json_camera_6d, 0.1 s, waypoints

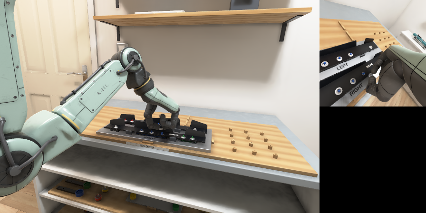R 7 83 631, -7 93 35, 98 0 19, 1, tips 22 40 129, 25 68 131, 8 52 84, -13 50 75. Base. Camera 312, 3 -96 -27
{"arm": {"position": [0.007, 0.083, 0.631], "rotation": [-0.175, -0.357, 0.918, 0.982, 0.003, 0.188], "gripper": 0.001, "thumb": [0.022, 0.040, 0.129], "index": [0.025, 0.068, 0.131], "middle": [0.008, 0.052, 0.084], "ring": [-0.013, 0.050, 0.075]}, "base": [0.000, 0.000, 0.000]}

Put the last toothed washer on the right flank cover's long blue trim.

{"arm": {"position": [0.007, 0.090, 0.644], "rotation": [-0.181, -0.357, 0.917, 0.981, -0.002, 0.193], "gripper": 0.001, "thumb": [0.022, 0.041, 0.128], "index": [0.025, 0.067, 0.130], "middle": [0.008, 0.052, 0.084], "ring": [-0.013, 0.050, 0.075]}, "base": [0.000, 0.000, 0.000]}
